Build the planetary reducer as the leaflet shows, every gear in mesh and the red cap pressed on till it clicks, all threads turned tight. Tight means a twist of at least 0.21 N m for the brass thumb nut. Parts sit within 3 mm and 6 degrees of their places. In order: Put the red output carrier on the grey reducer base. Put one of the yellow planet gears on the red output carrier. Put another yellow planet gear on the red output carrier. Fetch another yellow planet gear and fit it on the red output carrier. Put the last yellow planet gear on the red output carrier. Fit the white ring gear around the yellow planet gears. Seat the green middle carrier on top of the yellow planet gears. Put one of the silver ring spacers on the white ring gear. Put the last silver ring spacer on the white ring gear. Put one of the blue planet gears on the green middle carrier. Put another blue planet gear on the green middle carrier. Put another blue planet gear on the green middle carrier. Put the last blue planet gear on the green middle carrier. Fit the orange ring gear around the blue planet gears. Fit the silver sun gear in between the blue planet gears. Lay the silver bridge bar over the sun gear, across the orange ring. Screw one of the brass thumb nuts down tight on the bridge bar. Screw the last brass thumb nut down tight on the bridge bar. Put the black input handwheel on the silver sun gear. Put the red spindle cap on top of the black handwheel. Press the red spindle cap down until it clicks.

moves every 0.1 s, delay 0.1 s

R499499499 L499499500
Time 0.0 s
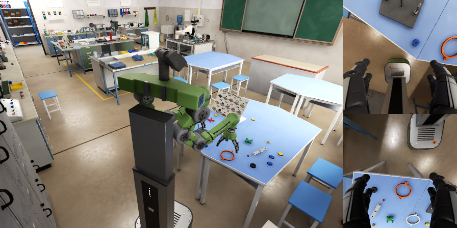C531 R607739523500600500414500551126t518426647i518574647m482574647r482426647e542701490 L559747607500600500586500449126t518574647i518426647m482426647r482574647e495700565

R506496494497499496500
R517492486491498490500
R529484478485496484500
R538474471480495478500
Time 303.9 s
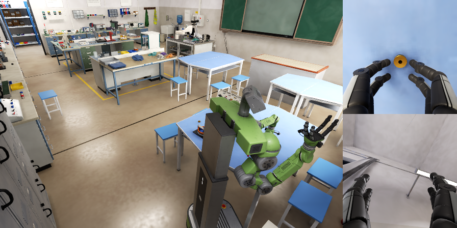C531 R693635449494401490404509472126t518426647i518574647m482574647r482426647e646755449 L741804623499600500429500430040t519528647i518472647m482472647r482528647e676730583

hold
hold
hold
Lt500496500i500503500m500504500r500497500
Lt500494500i500506500m500506500r500495500
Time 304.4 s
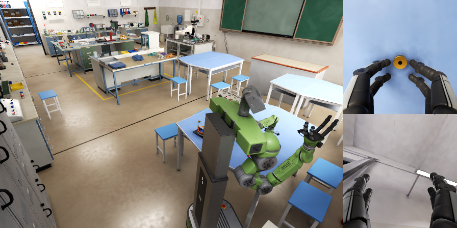C531 R693635449493401490404509472126t518426647i518574647m482574647r482426647e646755449 L741805623500600500429500430040t519528647i518472647m482472647r482528647e676730583

Lt500494500r500495500
Lt500494500i500506500m500506500r500495500
Li500506500m500506500r500495500
Lt500498499i500502499m500502499r500498499
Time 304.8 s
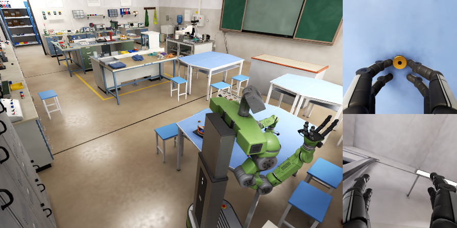C531 R693635449493401490404509472126t518426647i518574647m482574647r482426647e646755449 L741805623500600500429500430028t519521647i518477647m482477647r482523647e676730583

Lt500489496i500515495m500513495r500487495
Lt500482492i500525489m500522490r500478490
Lt500481492i500526489m500522490r500478491
Lt500488496i500518494m500505499r500495499
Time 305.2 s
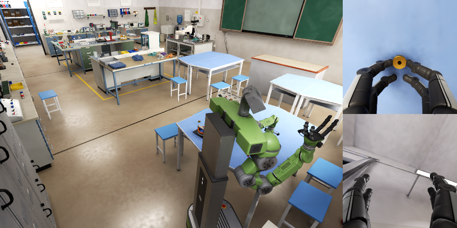C531 R693635449493401490404509472126t518426647i518574647m482574647r482426647e646755449 L741805623500600500429500430024t519519646i518479646m482491642r482510642e676730583

Lt500495498i500509497m500493503r500507503
Li500508498m500492503r500508503
Lt500496499i500506499m500492503r500508503
hold
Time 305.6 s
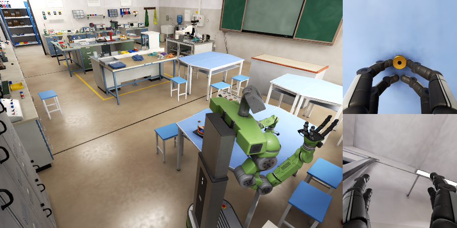C531 R693635449493401490404509472126t518426647i518574647m482574647r482426647e646755449 L741805623500600500429500430025t519520646i518479646m482490643r482511643e676730583

Lt500494498i500508498m500499500r500501500
L499496499i500509497m500501499r500499499
L499490499t500492497i500510497m500503499r500497499
L495483501500499500500t500492498
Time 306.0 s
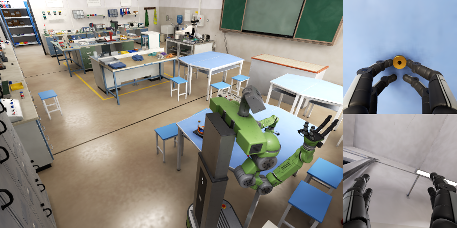C531 R693635449493401490404509472126t518426647i518574647m482574647r482426647e646755449 L741805623500600500429500430025t519520647i518478647m482486644r482514644e676730583

L487477503500497500500i500511497m500502500r500497500
L474477507500494500500t500491498i500512497m500502500
L460481513500492500500t500491497i500513496m500503499r500497499
L450487517500490501500
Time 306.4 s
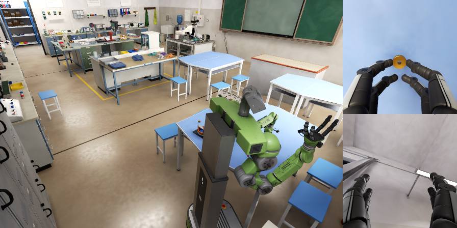C531 R693635449493401490404509472126t518426647i518574647m482574647r482426647e646755449 L736796625500600501432501427025t519519647i518478647m482489644r482511644e671736582

L447489518500489501500t500492497i500512496m500501500r500499500
L447491518499488501500t500493498i500511497m500498501r500502501
L447491518499488501500t500494498i500510497m500497501r500503501
L446491518500487501500t500495498i500508497m500496501r500504501
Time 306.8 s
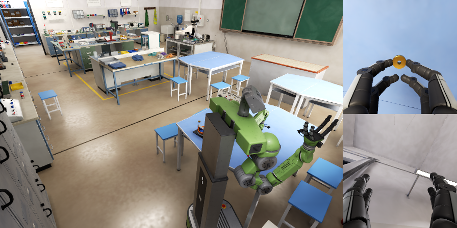C531 R693635449493401490404509472126t518426647i518574647m482574647r482426647e646755449 L715792632501600501444501417025t519519647i518478647m482490643r482510643e657746583

L446491519500486501500t500496498i500507498m500495501r500505501
L446492519499485501500
L447492518499485501500t500493498i500510497m500501500r500499500
L446491518500485502500t500489496i500515495m500508497r500492497
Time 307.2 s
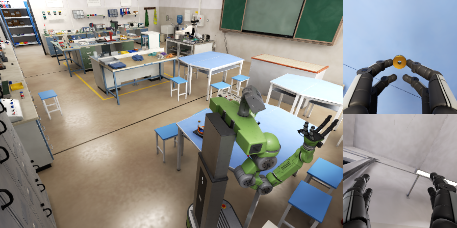C531 R693635449493401490404509472126t518426647i518574647m482574647r482426647e646755449 L693788640501600500462501408025t519520647i518478647m482486645r482515645e645750584

L446491519500484502500t500485495i500521493m500514495r500486495
L446491519500484501500m500510496r500490496
L446491518499483501500t500488496i500518494m500503499r500497499
L446491518499483501500t500491497i500514495m500498501r500502501
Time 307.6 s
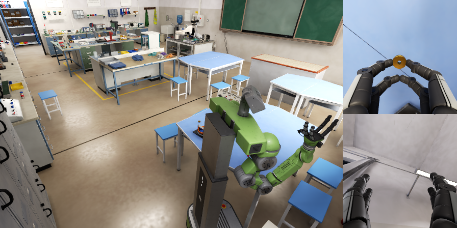C531 R693635449493401490404509472126t518426647i518574647m482574647r482426647e646755449 L671785648501600501483501401024t519519647i518479647m482494642r482507642e635750585

L447491518500483501500t500493498i500511497m500495502r500505502
L447491518500484501500t500495499i500507498m500492503r500508503
L447491518500484501500t500496499i500506499m500493503r500508503
L447491518500483500500m500494502
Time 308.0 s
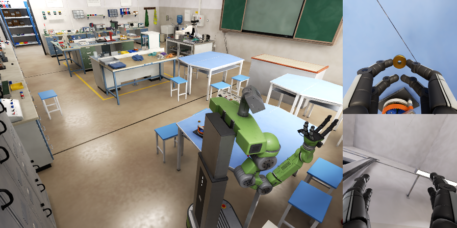C531 R693635450493401490404509472126t518426647i518574647m482574647r482426647e646755449 L649781656500600500508500400025t519520647i518479647m482490644r482511644e626747588

L448491518501483500500i500505499
L447490518501484501500
L447490518500485501500i500506498
L447490518500485500500i500507498m500501500
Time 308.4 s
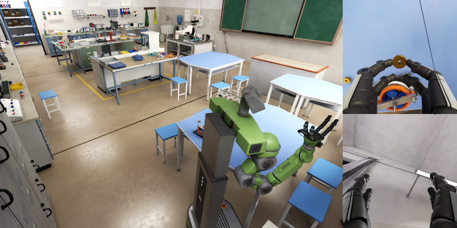C531 R693635450493401490404509472126t518426647i518574647m482574647r482426647e646755449 L627778664500600500531500405026t519520647i518478647m482484646r482516645e617743593

L448490517501485500500
L447490517501485501500
L447490517501486501500
L447491516501487501500t500495498r500499499
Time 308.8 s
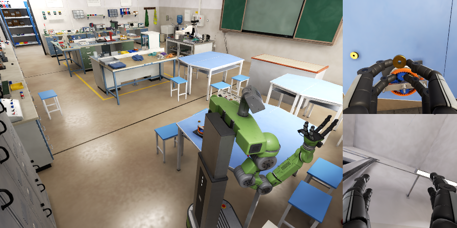C531 R693635450493401490404509472126t518426647i518574647m482574647r482426647e646755449 L605774672500600500552500414026t519520647i518478647m482485646r482516646e608739600

L447491513501488500500t500494498m500501499
L449493500501488500500
L453497481501488501500t500494498i500509497m500502499r500498500
L464507470501490501500
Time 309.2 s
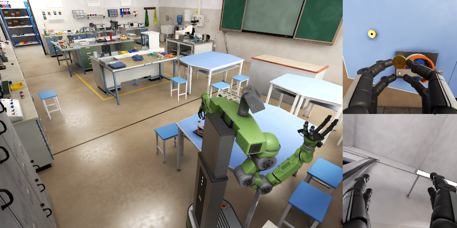C531 R693635450493401490404509472126t518426647i518574647m482574647r482426647e646755449 L582771677501600500567500425025t519519647i518478647m482486645r482515645e597736606

L479519469500492500500r500499500
L491525477500494500500t500493498i500509497r500499500
L497522489t500494498i500508497m500499500r500501500
L500513498t500495499i500506498m500498501r500502501
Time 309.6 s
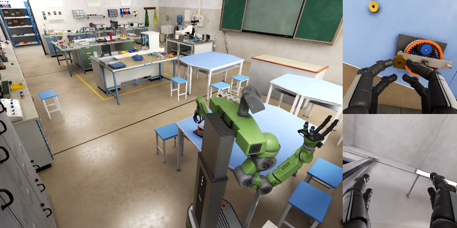C531 R693635449493401490404509472126t518426647i518574647m482574647r482426647e646755449 L572778665500600501576501434025t519520647i518479647m482487644r482514645e594744597

L500506500
L500500499i500507498
Lr500501500
hold
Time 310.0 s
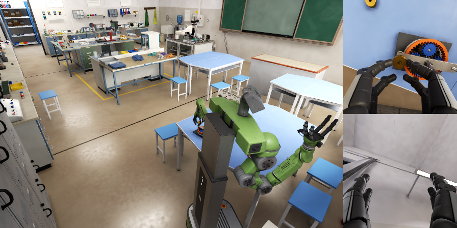C531 R693635450493401490404509472126t518426647i518574647m482574647r482426647e646755449 L572782665500600501576501435025t519520647i518478647m482485645r482515646e594747596

hold
Lt500496498i500506498m500499500
L501500499r500501500
Le502481495
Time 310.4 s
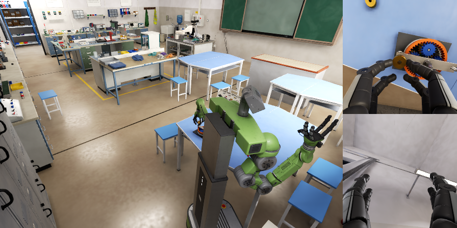C531 R693635449493401490404509472126t518426647i518574647m482574647r482426647e646755449 L572781665500600501576501435025t519520647i518478647m482485645r482516645e594747596

L501499499t500495499r500500499
Li500507498m500501499r500499499
Lt500494498i500509498m500502499r500498499
Li500508498
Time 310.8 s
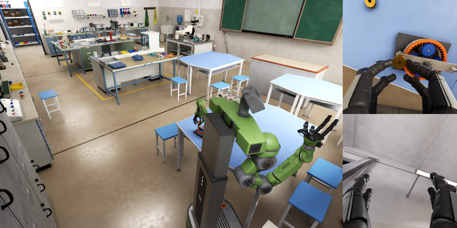C531 R693635449493401490404509472126t518426647i518574647m482574647r482426647e646755449 L572782665500600501576501435025t519520647i518478647m482485645r482516645e594747596

L499502498501500499500r500499500
L498505497501500498500
L498506497501500498500
L499505499
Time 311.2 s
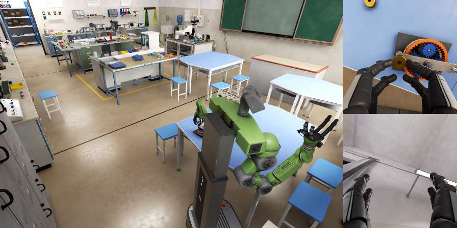C531 R693635449493401490404509472126t518426647i518574647m482574647r482426647e646755449 L572783665501600502576500435025t519519647i518478647m482486645r482515644e594748595

Re500501500 L499504499e500500498
L500503499
L500503499
L500504499
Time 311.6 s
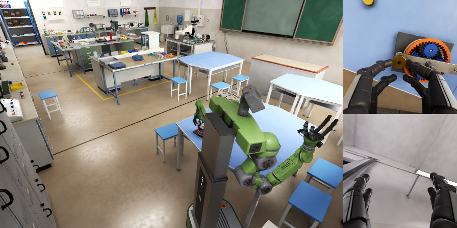C531 R693635449493401490404509472126t518426647i518574647m482574647r482426647e646755449 L572785665502600502576500435025t519519647i518478647m482486645r482515645e593748595

hold
hold
L497500502499524501500
L495500506498548502500
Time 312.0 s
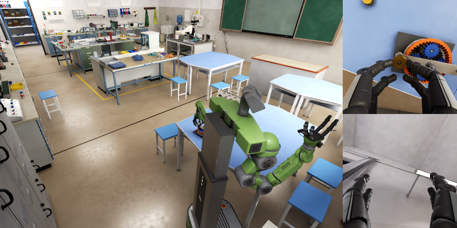C531 R693635449493401490404509472126t518426647i518574647m482574647r482426647e646755449 L572786665502600502576500435025t519519647i518478647m482486645r482515645e594749595

L495500508499558502500i500509497m500501500r500499500
L497500508500559501500t500493498i500511497m500503500r500497500
L499500509500560500500t500491497i500512496m500504498r500496498
L501500509500560500500i500514496m500505498r500495498
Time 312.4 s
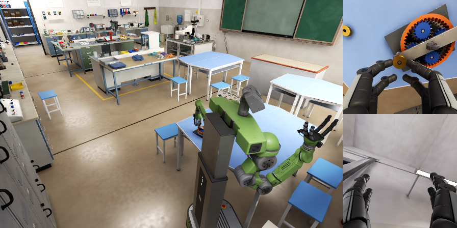C531 R693635449493401490404509472126t518426647i518574647m482574647r482426647e646755449 L570786668500600500510500400025t519519647i518479646m482487645r482514645e593744598

L503499508501559500500t500491497
L505500507501559500500
L507500506500560500500
L508499504500560500500t500492498i500513497m500499501r500501501
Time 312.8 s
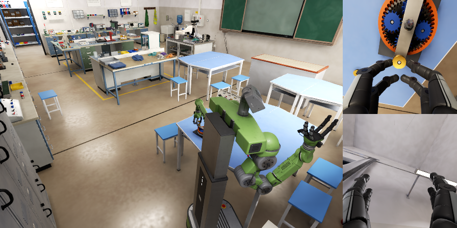C531 R693635450493401490404509472126t518426647i518574647m482574647r482426647e646755449 L571786672500600500431500428024t519519647i518478646m482491643r482509643e593740600

L509499502500559499500t500493498i500511497m500498501r500502501
L510500500500559500500t500494498m500497501r500503501
L510500498501559500500t500495498i500509497m500496501r500504501
L510499495501559500500t500496499i500507498m500495502r500505502
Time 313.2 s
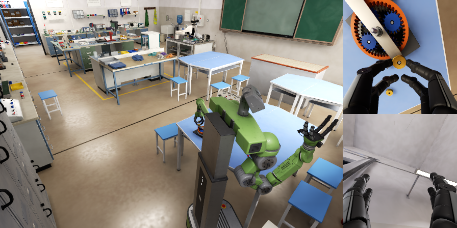C531 R693635450493401490404509472126t518426647i518574647m482574647r482426647e646755449 L575786674500600499400500506025t519519647i518478647m482490643r482511644e595737601

L508499494500559500500i500507498r500503501
L507500492500559499500t500492498i500511497m500501500r500498500
L505500491500560499500t500492497m500503499r500497499
L503499490500560500500
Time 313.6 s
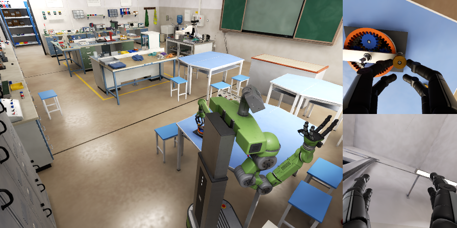C531 R693635449493401490404509472126t518426647i518574647m482574647r482426647e646755449 L579786672500600500440500580025t519520647i518479647m482486645r482514645e597735598

L501499489500560500500t500493498i500509498m500500499r500500499
L499499489500559500500t500494498m500499500r500502500
L497499489500559500500
L495499490500559500500t500493498i500510497r500500501
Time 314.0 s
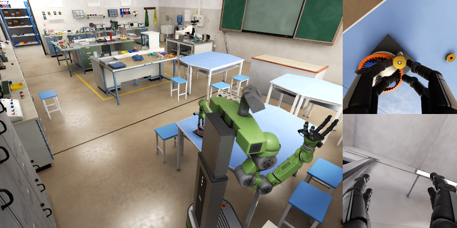C531 R693635449493401490404509472126t518426647i518574647m482574647r482426647e646755449 L580786668500600500522500597025t519520647i518479647m482488644r482513644e598732594

L493499491500560499500t500492497i500511496m500502499r500498499
L491499493500560499500t500491497i500512496r500497499e497496496
L490499495500559500500i500511496e497500498
L491499497500555500500m500501500r500499500
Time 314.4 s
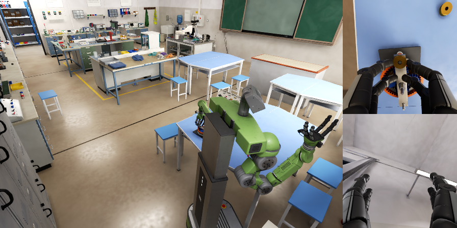C531 R693635449493401490404509472126t518426647i518574647m482574647r482426647e646755449 L577786664500600500589500546025t519520647i518479647m482489644r482512644e598730590

L494499498500536500500
L497499499500514500500
Lt500493498i500509497m500498501r500502501
L500499499t500495499i500506499m500495502r500505502
